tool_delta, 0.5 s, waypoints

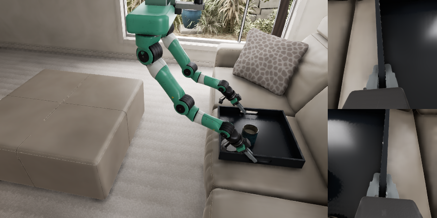R 481 875 761, 69 71 -12, -17 0 -98, 10. L 553 876 1171, 69 71 -12, -17 0 -98, 10. Base. Camera 1353, 1 60 80, 100 -2 0

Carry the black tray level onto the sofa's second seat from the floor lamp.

R498501502500500500528 L498501502500500500530 B500500500
